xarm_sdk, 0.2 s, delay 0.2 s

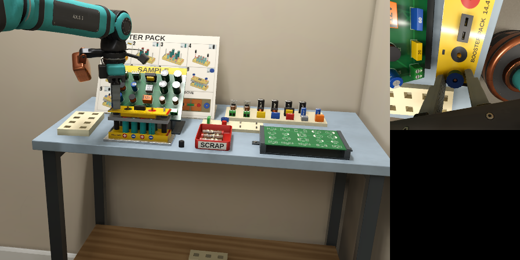R 568 -173 956, 1 -1 -100, -93 -37 0, 32. Camera -696 -525 1312, 94 9 -32, 10 -99 3
arm.set_servo_cartesian([567.7, -173.3, 956.0, -179.8, -0.4, -68.5])
arm.set_gripper_position(250)

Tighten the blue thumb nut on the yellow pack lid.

arm.set_servo_cartesian([567.3, -174.1, 956.4, -179.9, -0.3, -32.4])
arm.set_gripper_position(165)
